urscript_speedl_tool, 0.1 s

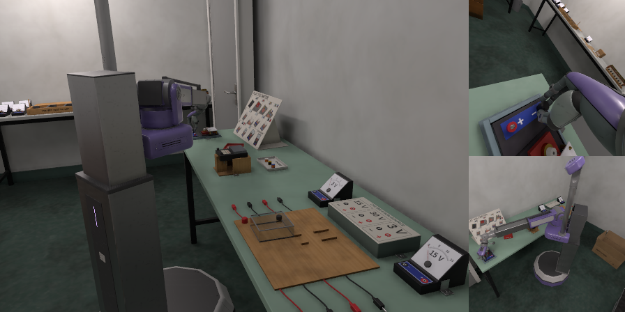R -284 558 2321, 1 100 0, -72 0 69, 16, tips 15 31 122, 24 62 123, 6 62 123, -8 32 78, -18 32 70. Base. Camera 606, -1 31 95, 100 4 0

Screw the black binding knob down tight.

speedl(in_tool([0.003, 0.002, -0.001, 0.01, -0.01, 0.95]), a=5)
rq_move(219)
set_thumb([0.001, 0.041, -0.009])
set_index([0.000, 0.000, 0.000])
set_middle([0.000, -0.016, -0.008])
set_ring([0.000, 0.000, 0.000])
set_little([0.000, 0.000, 0.000])
set_base([0.000, 0.000, 0.00])
